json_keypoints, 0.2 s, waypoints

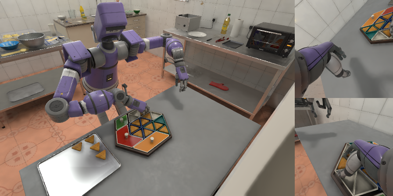R 375 27 920, -24 39 -89, 85 53 0, 39, tips 15 9 124, 15 83 125, 6 44 74, -10 40 66. L 438 299 1008, 0 0 -100, -94 35 0, 50, tips 15 -15 125, 24 -79 126, 7 -79 125, -10 -40 66. Base. Camera 949 -449 1602, -58 53 -62, 66 75 2
{"right": {"points": [403.8, -19.6, 1026.9, 350.1, 11.5, 920.0, 400.2, 42.5, 920.1], "thumb": [14.9, 9.3, 124.0], "index": [15.1, 82.7, 125.1], "middle": [6.1, 43.7, 74.1], "ring": [-10.1, 40.3, 65.6]}, "left": {"points": [438.6, 299.5, 1128.0, 405.7, 311.3, 1008.0, 471.0, 286.9, 1008.0], "thumb": [15.0, -14.5, 124.6], "index": [24.1, -79.3, 125.9], "middle": [6.5, -79.1, 125.5], "ring": [-10.1, -40.0, 65.9]}, "base": [0.0, 0.0, 0.000]}

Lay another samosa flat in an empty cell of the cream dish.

{"right": {"points": [405.0, -21.5, 1035.1, 350.6, 8.7, 928.2, 402.7, 40.3, 927.9], "thumb": [14.8, 9.3, 124.0], "index": [14.1, 87.6, 125.1], "middle": [6.1, 43.7, 74.2], "ring": [-10.1, 40.3, 65.7]}, "left": {"points": [438.8, 299.4, 1128.0, 406.1, 311.2, 1008.0, 471.1, 286.8, 1008.0], "thumb": [15.1, -14.3, 124.6], "index": [24.1, -79.4, 125.9], "middle": [6.2, -79.0, 125.4], "ring": [-10.1, -39.9, 65.9]}}
